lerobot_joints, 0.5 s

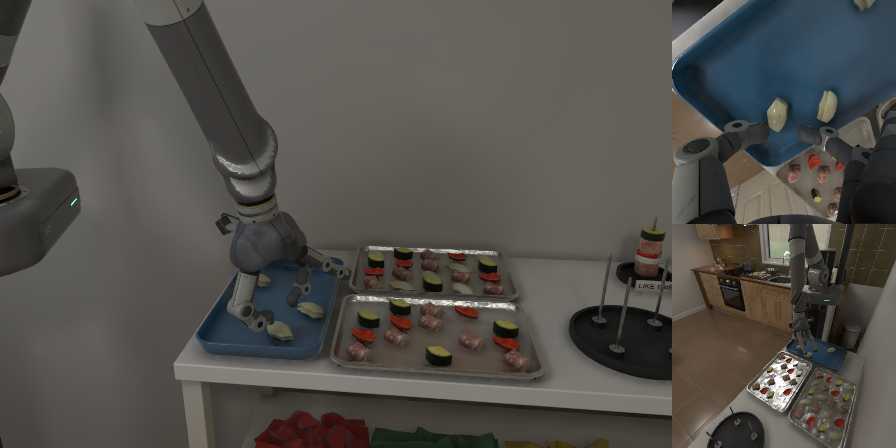R joints 33 32 27 132 -28 15 -31, 487 -28 47, 15 12 -98, 76 62 19, 33, tips 0 -30 158, 30 125 157, 0 27 160, -30 123 159. Torso joints 849. Base. Camera 455 -827 491, 14 93 -35, 99 -15 -1
{"j1.pos": 33.1, "j2.pos": 31.6, "j3.pos": 26.5, "j4.pos": 131.6, "j5.pos": -27.8, "j6.pos": 15.4, "j7.pos": -30.7, "grip.pos": 22, "thumb_x.pos": 0.0, "thumb_y.pos": -29.8, "thumb_z.pos": 158.3, "index_x.pos": 30.3, "index_y.pos": 124.6, "index_z.pos": 156.9, "middle_x.pos": 0.0, "middle_y.pos": 26.6, "middle_z.pos": 160.4, "ring_x.pos": -30.3, "ring_y.pos": 123.0, "ring_z.pos": 158.6, "t1.pos": 849.4, "forward.pos": 0.0, "left.pos": 0.0, "turn_left.pos": 0.0}

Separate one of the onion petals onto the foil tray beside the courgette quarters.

{"j1.pos": 30.7, "j2.pos": 35.4, "j3.pos": 23.3, "j4.pos": 130.8, "j5.pos": -28.6, "j6.pos": 11.8, "j7.pos": -29.5, "grip.pos": 22, "thumb_x.pos": 0.0, "thumb_y.pos": -29.5, "thumb_z.pos": 158.2, "index_x.pos": 30.3, "index_y.pos": 124.5, "index_z.pos": 157.3, "middle_x.pos": 0.0, "middle_y.pos": 26.9, "middle_z.pos": 160.8, "ring_x.pos": -30.3, "ring_y.pos": 125.4, "ring_z.pos": 157.0, "t1.pos": 849.4, "forward.pos": -0.2, "left.pos": 0.0, "turn_left.pos": 0.0}
